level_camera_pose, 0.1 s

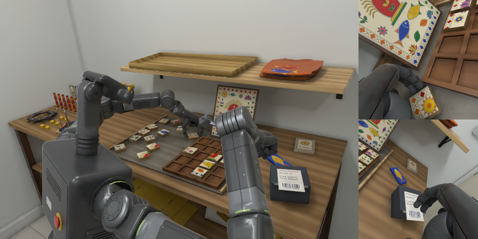R 180 441 666, 11 99 13, 65 -17 74, 54, tips 15 12 124, 24 81 126, 6 82 125, -10 40 66, -22 39 59. L 15 617 1214, 0 100 0, -98 0 -21, 53, tips 15 -12 124, 24 -80 125, 7 -81 126, -10 -40 66, -21 -39 59. Base. Camera 1450, -3 40 92, 100 9 0
R545610416511599513565483574054t500500500i500500500m500500500r500500500l500500500 L504654554500600500402500479053t500500500i500500500m500500500r500500500l500500500 B500500500

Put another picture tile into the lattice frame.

R545610416512599513565483574054l501499500 L504655554500600500402500478044t500495500i500505500m500506500
